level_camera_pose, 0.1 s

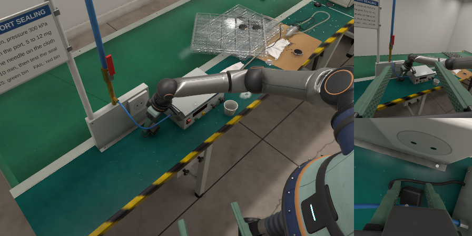R -96 858 651, -31 95 10, 57 10 81, 45. L 56 465 159, -21 7 98, 94 -26 22, 80. Camera 901, 0 78 62, 100 -1 0
R476715413469595510557510581045 L514616290479507598594474522080

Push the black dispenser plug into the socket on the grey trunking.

R475714415464593507557517580035
